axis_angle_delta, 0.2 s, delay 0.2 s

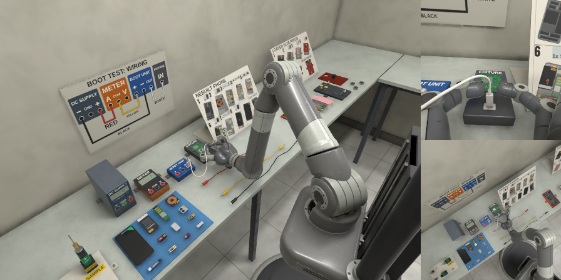R 642 -196 891, 96 -24 -14, -24 -97 0, 18, tips 0 -21 158, 30 124 157, 0 20 160, -30 117 164. Base. Camera 84 592 1721, 43 -64 -63, -85 -52 -6

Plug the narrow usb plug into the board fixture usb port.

position: 0.0 0.0 0.0; gripper: 0.6; thumb: 0.0 0.6 0.0; index: 0.0 0.0 0.0; middle: 0.0 -0.8 0.0; ring: 0.0 0.8 -0.7
base: 0.0 0.0 0.0
